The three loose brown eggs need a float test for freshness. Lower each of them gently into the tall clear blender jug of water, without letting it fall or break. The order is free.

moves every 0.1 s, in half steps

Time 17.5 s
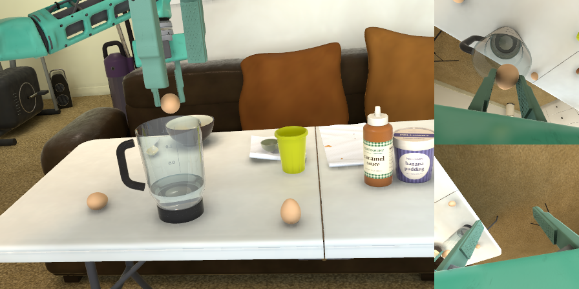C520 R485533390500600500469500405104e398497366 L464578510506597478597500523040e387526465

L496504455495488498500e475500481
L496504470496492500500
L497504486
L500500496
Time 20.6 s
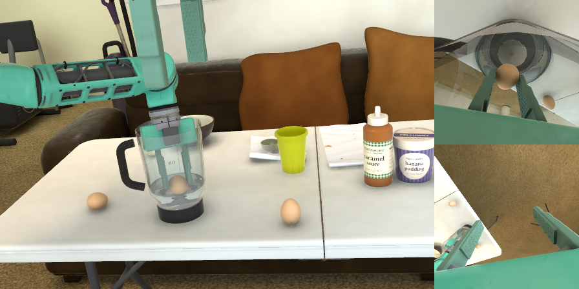C520 R485533390500600500469500405104e398497366 L463621502507597475596500529040e384538463

hold
L500500500500498500514
hold
hold
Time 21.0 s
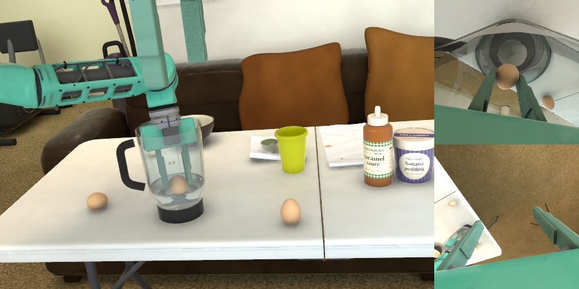C520 R485533390500600500469500405104e398497366 L463621502507597475596500529040e384538463

hold
hold
hold
hold
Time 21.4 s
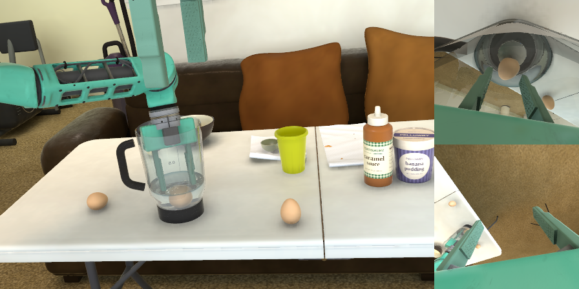C520 R485533390500600500469500405104e398497366 L463621502507597475596500530054e384538463

hold
hold
hold
L498480501
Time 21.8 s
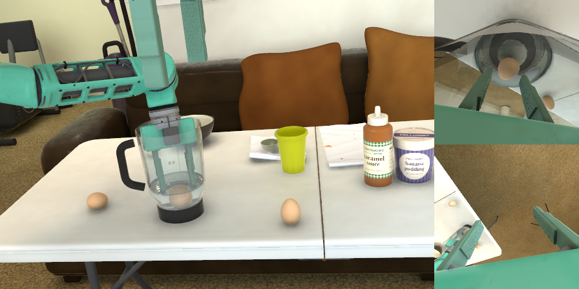C520 R485533390500600500469500405104e398497366 L463620502507597475596500530054e384538463

L498460501
L500438500
L502426499
L503410501e493482495
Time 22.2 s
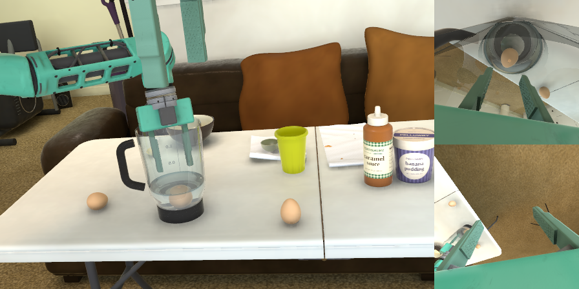C520 R485533390500600500469500405104e398497366 L463607502508597475595500530054e383535462

L500398500500502500500e496482496
L498392501500506500500
L490394503503512501500
L466406512505520502500
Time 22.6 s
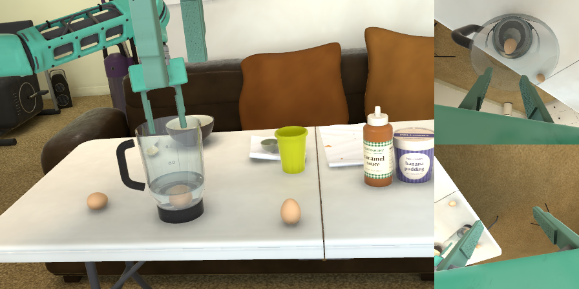C520 R485533390500600500469500405104e398497366 L462586503507597477597499524054e382531462

L440426523508528503500
L414460534508534503500
L401488538508534503500
L393512540508534503500
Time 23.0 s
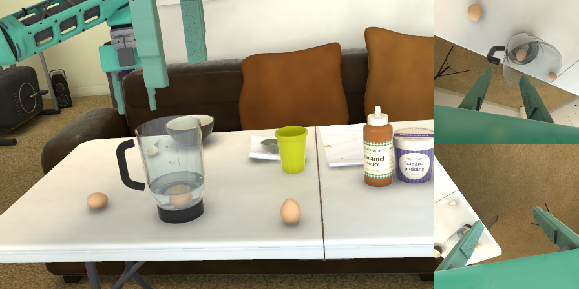C520 R485533390500600500469500405104e398497366 L445578510501598482600499502054e377527457

L397524540510534502500
L400536541509534500500
L401546538511534499500
L409560537511534499500
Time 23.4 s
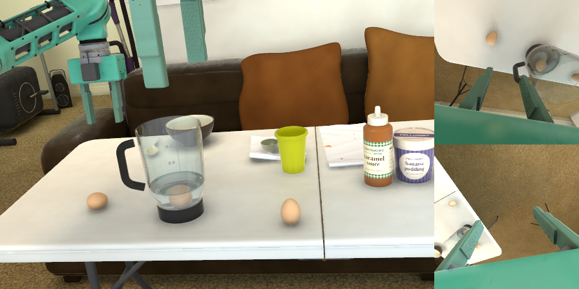C520 R485533390500600500469500405104e398497365 L425586518499599489598499479054e374531448

L418570532511534499500
L434584529511534499500
L447594524510534497500
L466598517510532497500
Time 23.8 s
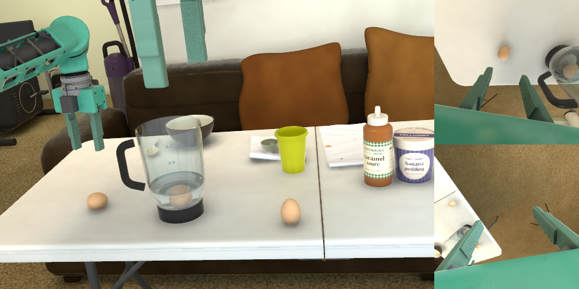C520 R485533390500600500469500405104e398497365 L412603523499600495590499456054e374536440

L481592512510528497500
L494580505507522496500
L499566503505516497500
L502542504
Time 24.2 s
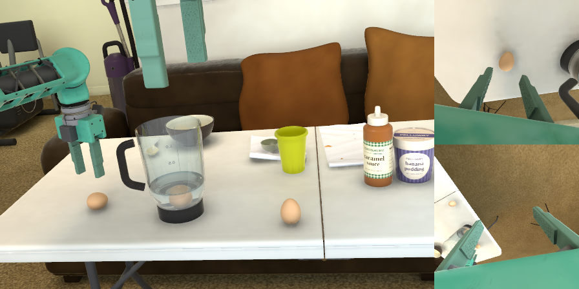C520 R485533390500600500469500405104e398497365 L411618524500600499583499444054e375539438

L501528502
L501512502
hold
hold
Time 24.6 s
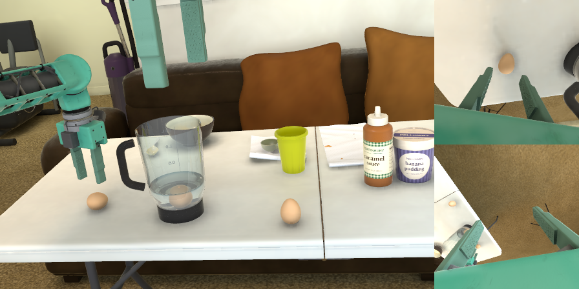C520 R485533390500600500469500405104e398497366 L411620524500600500583500444054e375540439

L497518499
L497538499
L496550497
L498550501
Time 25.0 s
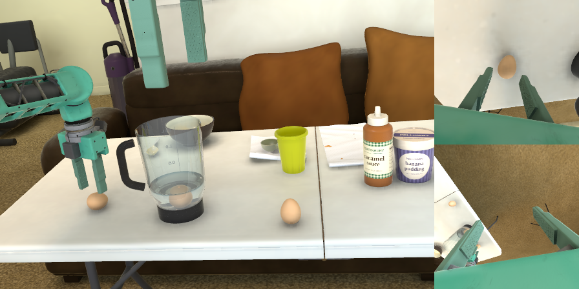C520 R485533390500600500469500405104e398497365 L410626524500600500583500444054e375541439

L498544501
L500538500
L500526500
L500516500
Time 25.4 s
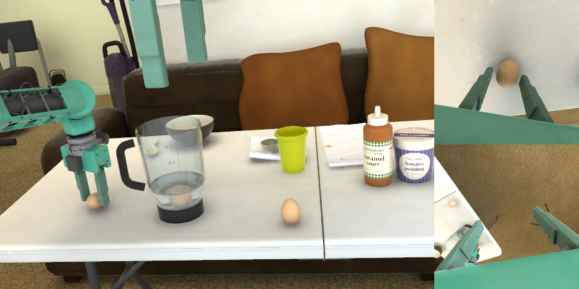C520 R485533390500600500469500405104e398497365 L410635524500600500583500444054e376542441

hold
L500502500
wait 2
L500500500500500500484
L499498498
hold
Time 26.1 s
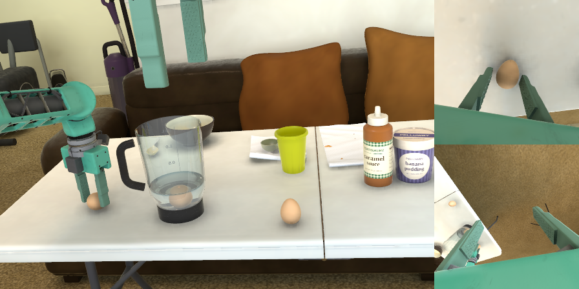C520 R485533390500600500469500405104e398497366 L410635524500600500583500444053e376542441

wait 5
L500500500500500500497
hold
hold
L500482500500502500500
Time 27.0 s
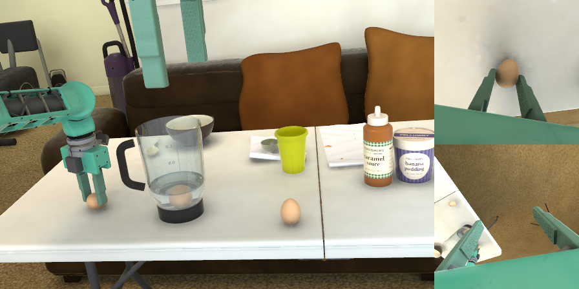C520 R485533390500600500469500405104e398497366 L410635524500600500583500444040e376542441

L500462500498504501500
L501436502496512502500
L502420499496522504500
L504404498494530505500
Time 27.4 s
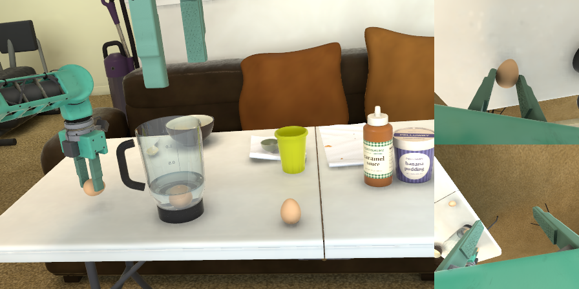C520 R485533390500600500469500405104e398497366 L410624524499600498578500437040e375540440

L508396494492534506500
L516392492493536508500
L526394489493538508500
L541400484493536508500
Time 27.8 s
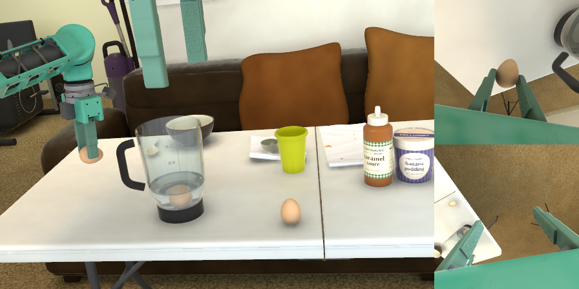C520 R485533390500600500469500405104e398497366 L413602522493600495560500420040e374537442

L555404481493536508500
L568416479494536510500
L577430475494536510500
L589442471496538509500
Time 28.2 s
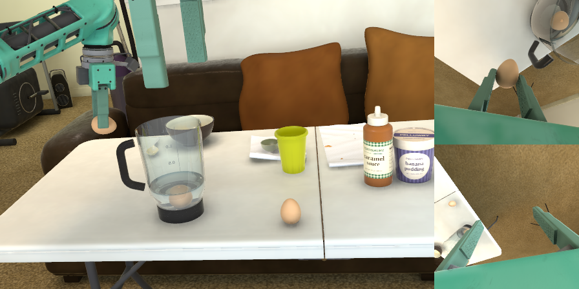C520 R485533390500600500469500405104e397497366 L426585518485599494538500408040e374534451

L594454469496536509500
L592472470496534509500
L588482474497530508500
L574492479499526507500
